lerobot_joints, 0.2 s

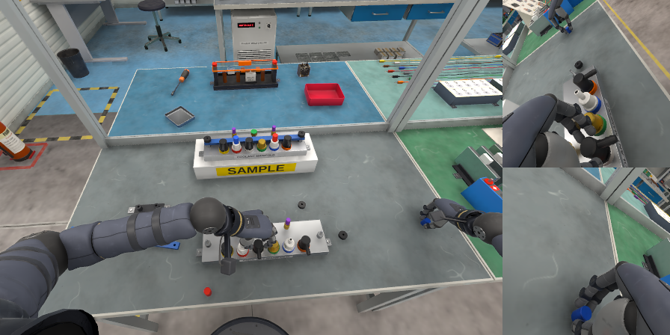R joints 16 63 -39 80 48 -30 28, 523 -493 21, 3 0 -100, 99 -13 3, 13, tips 15 33 125, 24 60 126, 6 62 126, -10 40 66, -21 39 60. L joints 30 38 -67 120 40 -57 3, 360 23 73, 1 -1 -100, -39 92 -1, 27, tips 15 -25 124, 24 -67 125, 4 -67 125, -10 -43 56, -22 -41 51. Torso joints 849. Base. Camera 125 10 695, 62 8 -78, 14 -99 0
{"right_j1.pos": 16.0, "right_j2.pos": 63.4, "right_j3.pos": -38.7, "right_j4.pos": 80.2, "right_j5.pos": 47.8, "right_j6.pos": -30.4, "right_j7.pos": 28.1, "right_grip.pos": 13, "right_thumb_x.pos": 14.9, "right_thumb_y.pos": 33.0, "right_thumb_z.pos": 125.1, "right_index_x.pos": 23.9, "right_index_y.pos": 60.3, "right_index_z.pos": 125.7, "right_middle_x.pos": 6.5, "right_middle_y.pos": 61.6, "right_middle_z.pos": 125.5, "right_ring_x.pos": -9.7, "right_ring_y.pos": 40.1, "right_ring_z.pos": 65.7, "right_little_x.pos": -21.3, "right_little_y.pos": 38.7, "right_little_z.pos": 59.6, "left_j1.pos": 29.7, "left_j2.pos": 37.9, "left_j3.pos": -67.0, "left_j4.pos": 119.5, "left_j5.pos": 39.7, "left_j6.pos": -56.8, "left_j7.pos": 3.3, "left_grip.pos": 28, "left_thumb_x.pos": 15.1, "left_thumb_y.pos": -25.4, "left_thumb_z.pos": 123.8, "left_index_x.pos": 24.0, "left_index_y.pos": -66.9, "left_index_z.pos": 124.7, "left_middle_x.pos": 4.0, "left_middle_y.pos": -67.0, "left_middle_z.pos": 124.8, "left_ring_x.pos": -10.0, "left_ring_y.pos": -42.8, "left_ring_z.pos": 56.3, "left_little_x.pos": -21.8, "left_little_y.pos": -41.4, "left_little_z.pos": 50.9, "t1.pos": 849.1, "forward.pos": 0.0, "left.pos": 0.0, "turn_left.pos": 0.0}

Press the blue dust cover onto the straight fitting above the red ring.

{"right_j1.pos": 16.0, "right_j2.pos": 63.4, "right_j3.pos": -38.7, "right_j4.pos": 80.2, "right_j5.pos": 47.8, "right_j6.pos": -30.3, "right_j7.pos": 28.1, "right_grip.pos": 0, "right_thumb_x.pos": 14.9, "right_thumb_y.pos": 36.0, "right_thumb_z.pos": 124.2, "right_index_x.pos": 23.8, "right_index_y.pos": 59.3, "right_index_z.pos": 125.7, "right_middle_x.pos": 6.5, "right_middle_y.pos": 61.1, "right_middle_z.pos": 125.3, "right_ring_x.pos": -9.8, "right_ring_y.pos": 40.0, "right_ring_z.pos": 65.8, "right_little_x.pos": -20.4, "right_little_y.pos": 38.8, "right_little_z.pos": 58.9, "left_j1.pos": 29.7, "left_j2.pos": 37.9, "left_j3.pos": -67.1, "left_j4.pos": 119.5, "left_j5.pos": 39.7, "left_j6.pos": -56.9, "left_j7.pos": 3.3, "left_grip.pos": 34, "left_thumb_x.pos": 15.3, "left_thumb_y.pos": -22.5, "left_thumb_z.pos": 124.3, "left_index_x.pos": 24.0, "left_index_y.pos": -70.0, "left_index_z.pos": 125.2, "left_middle_x.pos": 6.0, "left_middle_y.pos": -70.0, "left_middle_z.pos": 124.8, "left_ring_x.pos": -10.0, "left_ring_y.pos": -41.8, "left_ring_z.pos": 61.3, "left_little_x.pos": -21.7, "left_little_y.pos": -39.6, "left_little_z.pos": 55.7, "t1.pos": 849.1, "forward.pos": 0.0, "left.pos": 0.0, "turn_left.pos": 0.0}
